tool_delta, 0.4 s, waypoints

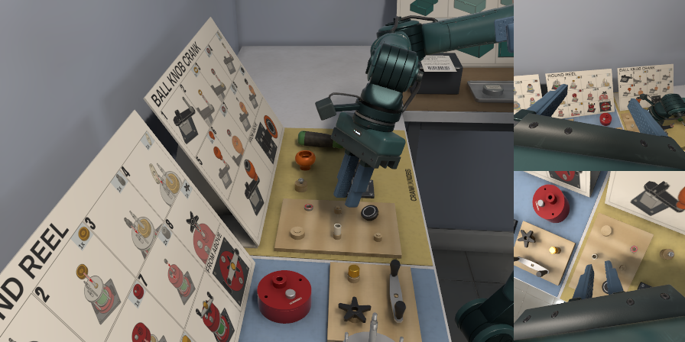R 121 468 675, -30 94 -16, -46 0 89, 21. L 212 137 428, -93 24 27, 33 24 91, 110. Camera 546, -3 52 85, 100 5 0

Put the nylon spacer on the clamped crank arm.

R507492520502501497500 L500500500500500500500
